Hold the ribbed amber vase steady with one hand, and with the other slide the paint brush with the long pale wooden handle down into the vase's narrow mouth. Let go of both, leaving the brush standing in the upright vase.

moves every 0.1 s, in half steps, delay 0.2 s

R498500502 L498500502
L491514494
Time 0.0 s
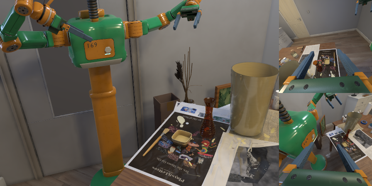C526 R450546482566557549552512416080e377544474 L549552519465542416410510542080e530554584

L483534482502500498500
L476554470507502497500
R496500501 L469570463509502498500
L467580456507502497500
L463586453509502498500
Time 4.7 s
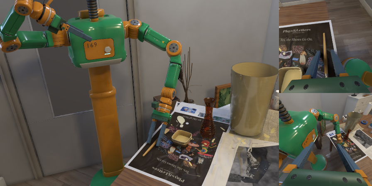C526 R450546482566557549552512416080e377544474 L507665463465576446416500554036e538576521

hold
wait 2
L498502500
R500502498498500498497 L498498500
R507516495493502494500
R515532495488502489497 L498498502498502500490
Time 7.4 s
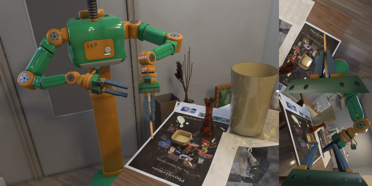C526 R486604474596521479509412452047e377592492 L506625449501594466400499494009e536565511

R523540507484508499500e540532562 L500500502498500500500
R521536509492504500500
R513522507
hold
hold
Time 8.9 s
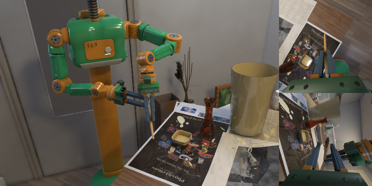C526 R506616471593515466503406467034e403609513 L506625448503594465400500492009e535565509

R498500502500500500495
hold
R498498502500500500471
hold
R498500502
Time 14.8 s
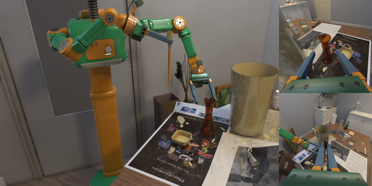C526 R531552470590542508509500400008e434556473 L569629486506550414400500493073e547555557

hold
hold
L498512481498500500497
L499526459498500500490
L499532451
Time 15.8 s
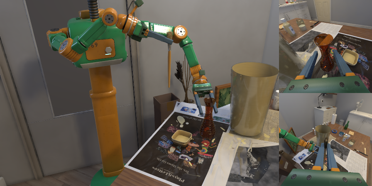C526 R530552470590542508509500400008e434556473 L570637474506550413400500494054e547566550

hold
L496498501500498500488
L496498501
L496498501500500500500
hold
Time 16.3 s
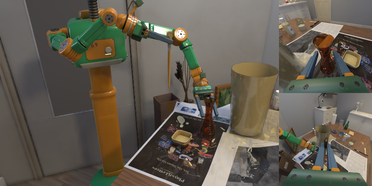C526 R530552470590542508509499400008e434556473 L570638472506550413400500493042e546568548

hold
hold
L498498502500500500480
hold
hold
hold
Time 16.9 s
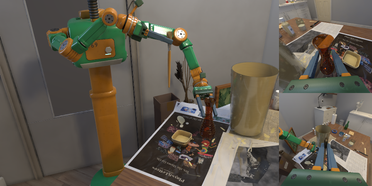C526 R530552470590542508509500400008e434556473 L570638472506550414400500493039e546568548

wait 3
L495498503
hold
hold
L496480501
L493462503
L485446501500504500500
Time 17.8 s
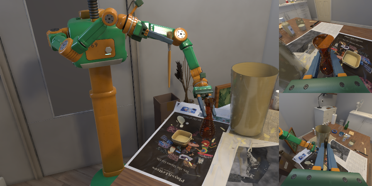C526 R530552470590542508509500400008e434556473 L570638472506550414400500493031e546568548

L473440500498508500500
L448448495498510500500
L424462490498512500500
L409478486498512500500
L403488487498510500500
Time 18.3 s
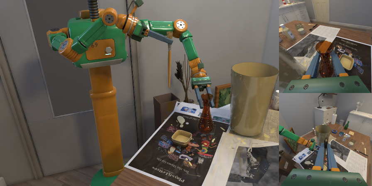C526 R530552470590542508509500400008e434556473 L565626471503550414400500497036e547558554

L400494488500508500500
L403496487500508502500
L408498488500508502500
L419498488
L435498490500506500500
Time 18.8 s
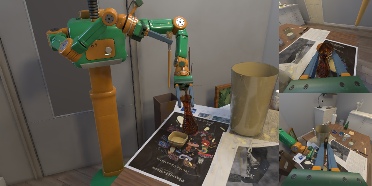C526 R530552470590542508509500400008e434556473 L542623467496550413400501504040e547556555

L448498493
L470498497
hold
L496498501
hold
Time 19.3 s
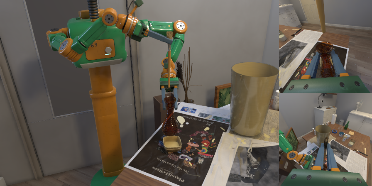C526 R530552470590542508509500400008e434556473 L526623465493550414400500508037e547560552

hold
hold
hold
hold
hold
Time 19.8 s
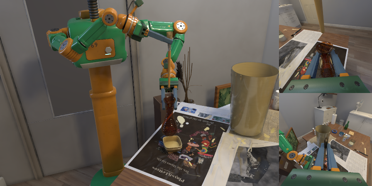C526 R530552470590542508509500400008e434556473 L526623465493550414400500508037e547560552

hold
L498490502
L497480503
L495474505496502499500
L495474503492500500500
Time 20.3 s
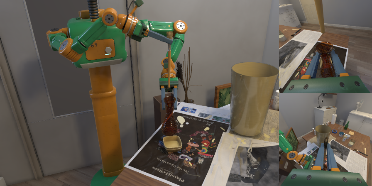C526 R530552470590542508509500400008e434556473 L526622465493550414400500508037e547560553

L497476505485500501500
L496478507482500500500
L494486509484500500500
L494490507485500501500
L495492505
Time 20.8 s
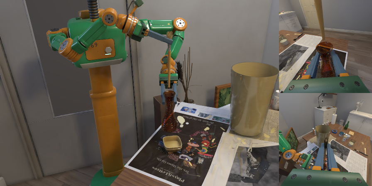C526 R530552470590542508509500400008e434556473 L526616466492542409400500508037e547557555

L495496503
hold
hold
R495512511
R494526517
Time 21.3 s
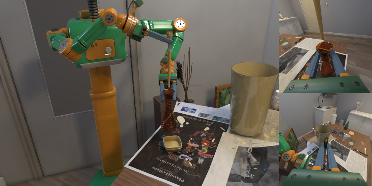C526 R530552470590542508509500400008e434556473 L526615467492536407400500508037e547557555

R493536513
R495540505
R495542503 L498498502
R495546503
R497554503
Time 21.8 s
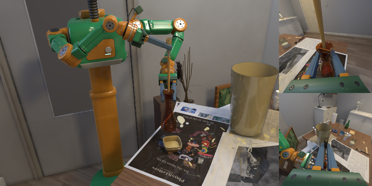C526 R530559472591542508509499400008e432562472 L526615467492536407400500508037e547557555

R497562503
R495568503502500502500
R495570503
R496570501
R495570503
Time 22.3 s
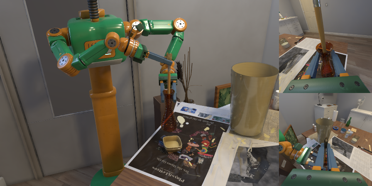C526 R530575472590542508509500400008e429572474 L526615467492536407400500508037e547557555

R495564503500498500500
R495556503
R495546503
R495536503
R496520501
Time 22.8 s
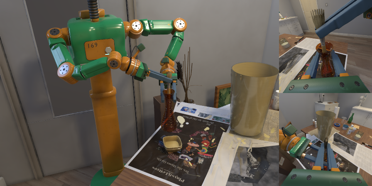C526 R530593472590542508509500400008e427581477 L526615467492536407400500508037e547557555

L496498501498500500500
R497498503
L498498502
R497498503
R496502501
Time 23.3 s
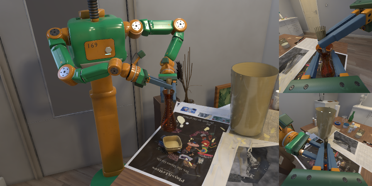C526 R530598472590542508509500400008e426584478 L525615467492535407400500509037e547558555

R496506499
R494508499
R494508499
hold
R498502502500500500528
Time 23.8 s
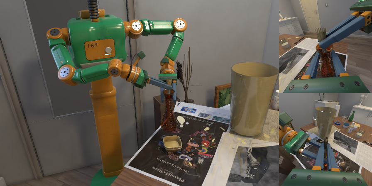C526 R530599472590542508509500400008e426584478 L526615467492535407400500508037e547558555

R497500503
hold
hold
R494498501500500500509
R475488501
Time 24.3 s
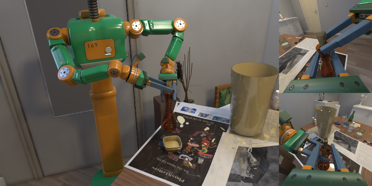C526 R530600471590542508509500400036e426584478 L526615467492535407400500508037e547558555

R455478500500500500505
R438470503
R427464505500504500504e443508490 L500498502
R419464507501514504500e442508495 L521498505500498500500
R412466507500524510505e446504496 L545498508500496500500
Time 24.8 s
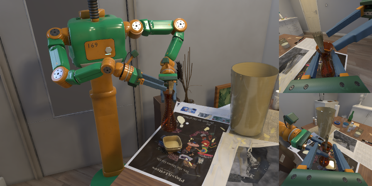C526 R521596471590542508509500400050e418585476 L526615467492535407400500509037e547558555

R415470512499530512500 L565500512500494500500
R421474513502530511505 L577502515500492500500
R429478515502528509500 L581504514500492498500
R439482515500524508504 L579506511500492498500
R448486515501520506500 L581510512500490500500
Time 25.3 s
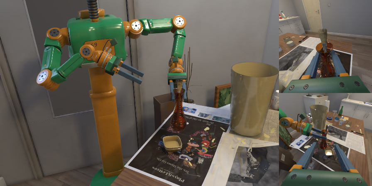C526 R499588473587549489487500401064e404586475 L539615469495535407400499506037e547554557

R458490513499516504500 L581516512498488500500
R476494509499510504500 L576524510498488500500
L567530511500488500500
L549532509500490498500
L532532505500492498500
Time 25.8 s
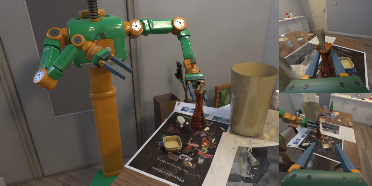C526 R488584476581553475471500404068e403585474 L561619472502535406400500498037e547557555

L516528503
L507522504
L502516502
L500512502
hold
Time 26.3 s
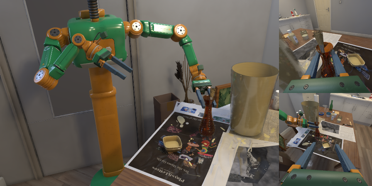C526 R488584476581553475471500404068e403585474 L569628473506535407400500493037e547564551

hold
L496498501
hold
hold
hold
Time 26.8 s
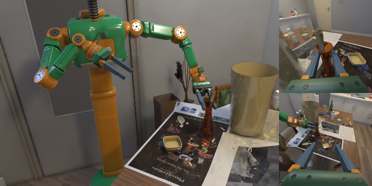C526 R488584476581553475471500404068e403585474 L570630473507535407400500493037e547566551

L498500502500500500526
hold
hold
hold
L497498505500500500505
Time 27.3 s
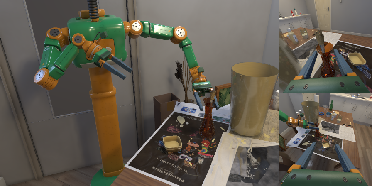C526 R488584476581553475471500404068e403585474 L570630473507535407400500493063e547566550

L495492523
L492482547
L482474564
L470472569502500500500
L451482557512500501500
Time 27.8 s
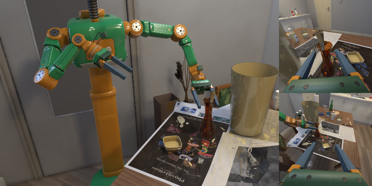C526 R488584476581553475471500404068e403585474 L569628478507536407400500493068e547563553

L429492536524500501497e491444533
L413506503528500502500
L405518477528502504491
L406528461526504504500
L412532452522504503492
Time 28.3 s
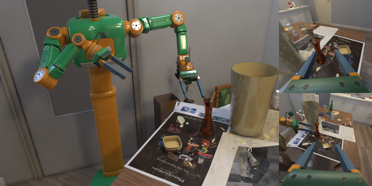C526 R488584477581553475471500404068e403585475 L555625489509549413400501491065e545549561

L414536446520504504500
L420540446520502504492
L428542445518502502500
L434544447518502502491
L445546451518502502500
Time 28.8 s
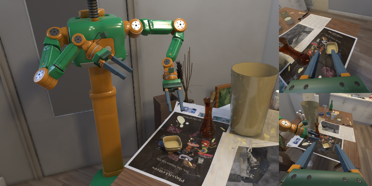C526 R488584476581553475471500404068e403585474 L533634476506566425400500492040e547560553

L457544456516500501500
L471538463510500500500
L482534471
L489520483
hold
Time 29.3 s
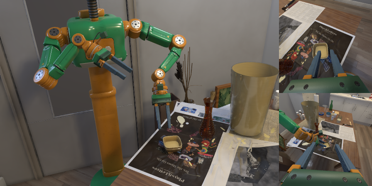C526 R488584476581553475471500404068e403585474 L520647463505576436400500493031e543575537

hold
L500500502
hold
L497508497
L494526489
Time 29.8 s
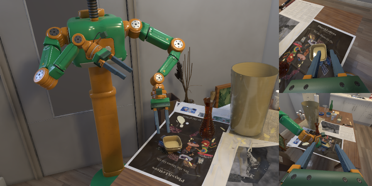C526 R488584477581553475471500404068e403585474 L519649461505576436400500493031e542578535

L493536484
L495536487
L496528491
L497520493
L497514495
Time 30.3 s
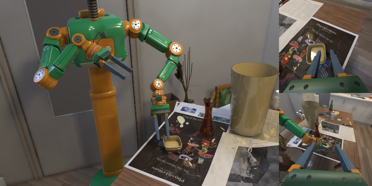C526 R488584476581553475471500404068e403585474 L519656458505576436400500493031e539582531

L498506500
hold
hold
L498498502500500500496
hold
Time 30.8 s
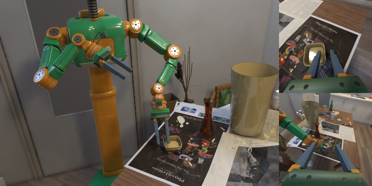C526 R488584476581553475471500404068e403585474 L518660456505576436400500493031e537584530

L498498502500500500496
hold
L498500502500500500496
hold
L498500502500500500496
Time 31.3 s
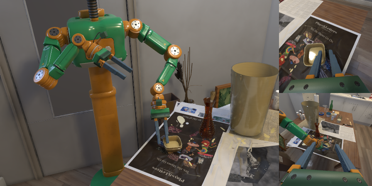C526 R488584476581553475471500404068e403585474 L518660456505577436400500493023e537584530

hold
L498498502500500500496
hold
L500500502500500500497
hold
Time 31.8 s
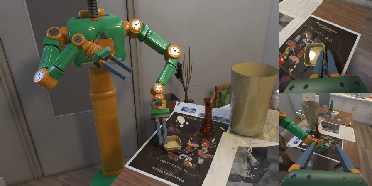C526 R488584476581553475471500404068e403585474 L518660457505577436400500493011e537584530

L498500502500500500497
hold
hold
hold
hold
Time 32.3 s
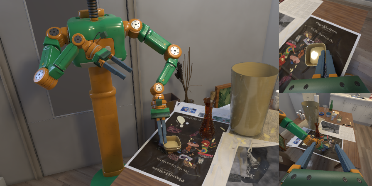C526 R488584477581553475471500404068e403585474 L519659457505577436400500493004e537584530

L498502500500500502506
hold
hold
hold
hold
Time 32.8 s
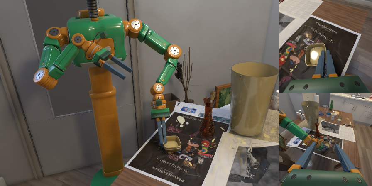C526 R487584477581553475471500404068e403585474 L519659456505577436400500493004e537584530

L499498504502508500500
L502494509502518500500
L507494514502524500500
L512496519504530499500
L519498525504532499500
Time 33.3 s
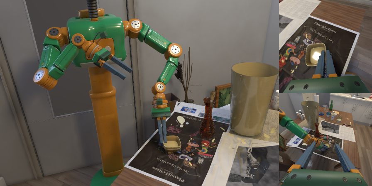C526 R488584476581553475471500404068e403585474 L519659457501577436400500499004e539582531

L524498530502534500500
L528502533502536500500
L530504533502534500506
L528504529500532500500
L525506526498530498500
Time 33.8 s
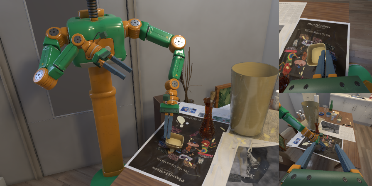C526 R487584476581553475471500404068e403585474 L523658463483578439404500527003e544572532

L518508520498526498500
L513508517500520500500
L510510512500514500500
L508512508
L505510505502502500500
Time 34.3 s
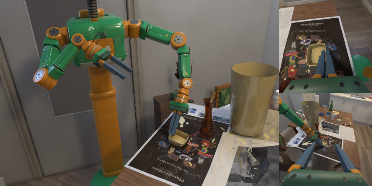C526 R487584477581553475471500404068e403585474 L528658469466576445415500553003e544569529

L503508503502500500522
R500500500
hold
hold
L497494503500500498503
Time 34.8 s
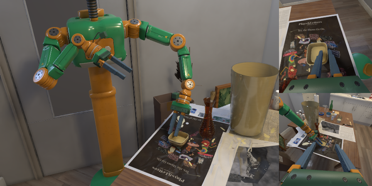C526 R487584476581553475471500404068e403585474 L530660470463576447418500557026e543571528

L497476505
L498456510
L497440514e519456533
L496432518500500500504e518454547
L493430523e514456548
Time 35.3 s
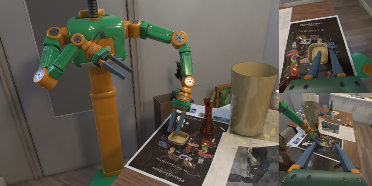C526 R487584476581553475471500404068e403585474 L530655471464577447418501557029e545566530

L490432526500502502508e508466557
L486436528e503486570
L486440528502500502507e495504577
L488450526502500500500
L491460525
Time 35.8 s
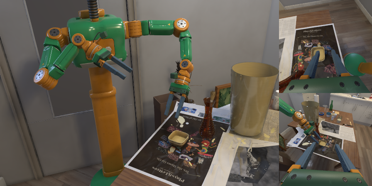C526 R488584476581553475471500404068e403585474 L529637477463576447418500557041e548556546

L494474517
L496490507500500500500
hold
hold
hold
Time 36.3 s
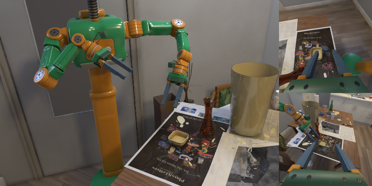C526 R488584477581553475471500404068e403585474 L527628481464576447418500557048e546559559

hold
hold
hold
hold
hold
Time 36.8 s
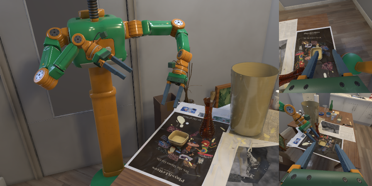C526 R488584476581553475471500404068e403585474 L527628481463576447418500557048e546559559

hold
hold
hold
hold
hold
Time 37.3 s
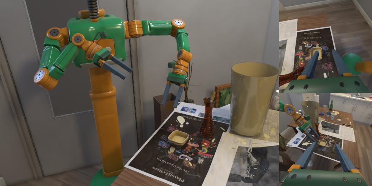C526 R488584476581553475471500404068e403585474 L527629481463576447418500557048e546559559

hold
hold
hold
hold
hold
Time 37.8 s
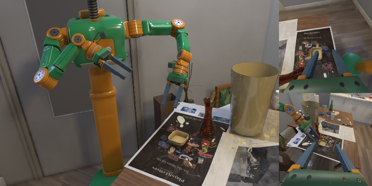C526 R488584476581553475471500404068e403585474 L527629481463576447418500557048e546559559

done
